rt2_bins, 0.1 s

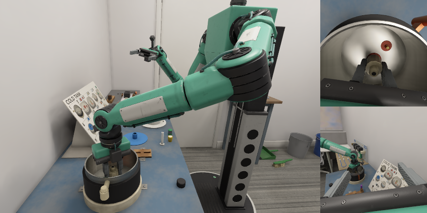R 535 -55 432, 44 89 -8, 88 -42 21, 110. L 590 469 63, 0 1 -100, -85 -53 0, 33. Base. Camera 466 941 471, -5 -95 -32, -100 4 4

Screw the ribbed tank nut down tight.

0 128 128 128 128 128 128 0 128 128 128 128 128 85 192 128 128 128
